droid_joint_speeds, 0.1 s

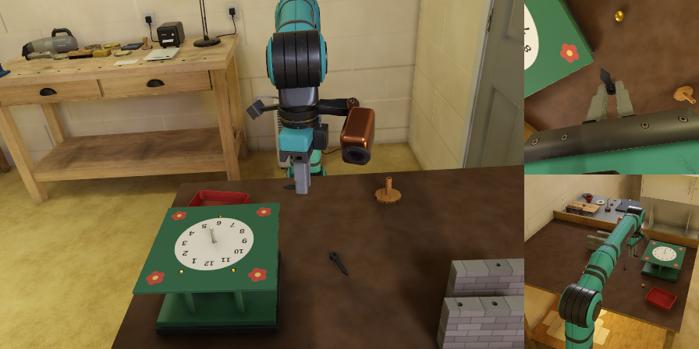R joints -7 6 84 0 90 -77, 710 77 1053, 0 -1 -100, -99 11 0, 14. Base. Camera 1335 164 1453, -83 -21 -51, -19 98 -10

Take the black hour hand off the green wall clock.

[-0.01, 0.00, 0.41, 0.00, -0.41, 0.01, 1.00, 0.000, 0.000, 0.00]
